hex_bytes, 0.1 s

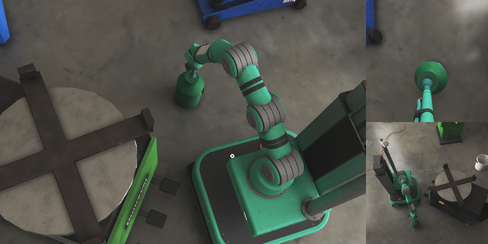R 243 1944 981, 7 98 20, 40 15 -91, 0. Camera 2210, 9 93 35, 100 -10 0

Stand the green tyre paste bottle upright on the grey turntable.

7F880685D7EC7F1806FFF
